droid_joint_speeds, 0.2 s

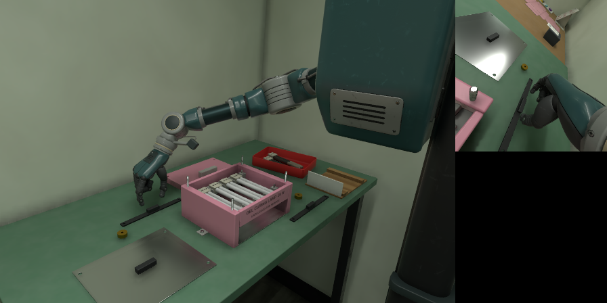R joints 61 10 -83 51 99 -50 -60, 585 96 849, 0 0 -100, 5 100 0, 35, tips 15 13 124, 15 81 125, 6 43 74, -10 41 66, -21 38 59. Torso joints 807. Camera -114 592 1322, 60 -71 -36, -76 -65 3

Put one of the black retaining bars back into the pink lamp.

[-0.13, -0.17, 0.05, -0.35, 0.02, 0.00, -0.29, 0.64, 0.000, 0.000, 0.000, 0.000, 0.000, 0.000, 0.000, 0.000, 0.000, 0.000, 0.000, 0.000, 0.000, 0.000, 0.000, 0.000]
